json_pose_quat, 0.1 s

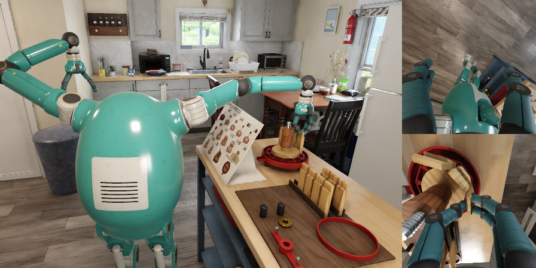R 225 -755 166, 0 -2 -100, 24 -97 2, 3, tips 0 -10 145, 12 11 146, -12 10 146. L 323 324 338, 0 0 -100, 64 -77 0, 126, tips 0 75 145, 12 -74 147, -12 -74 147. Base. Camera -942 -246 605, 93 -2 -36, -2 -100 1
{"right": {"position": [0.225, -0.755, 0.166], "rotation": [0.011, 0.993, 0.121, -0.002], "gripper": 0.003, "thumb": [0.000, -0.010, 0.145], "index": [0.012, 0.011, 0.146], "middle": [-0.012, 0.010, 0.146]}, "left": {"position": [0.323, 0.324, 0.338], "rotation": [0.002, 0.941, 0.340, 0.000], "gripper": 0.126, "thumb": [0.000, 0.075, 0.145], "index": [0.012, -0.074, 0.147], "middle": [-0.012, -0.074, 0.147]}, "base": [0.000, 0.000, 0.000]}

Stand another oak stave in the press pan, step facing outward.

{"right": {"position": [0.225, -0.755, 0.164], "rotation": [0.010, 0.993, 0.120, -0.002], "gripper": 0.000, "thumb": [0.000, -0.004, 0.142], "index": [0.012, 0.004, 0.144], "middle": [-0.012, 0.004, 0.144]}}
